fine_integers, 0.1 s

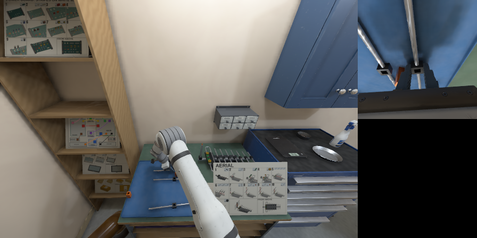R 601 184 828, 1 -46 -89, 100 4 0, 23. Base. Camera 15 149 1619, 86 -2 -51, -2 -100 0
60136,18370,82828,19132,19865,-4739,2302,0,0,0

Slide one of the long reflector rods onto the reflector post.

60456,17474,86951,19832,19290,-4914,0,13,1,0
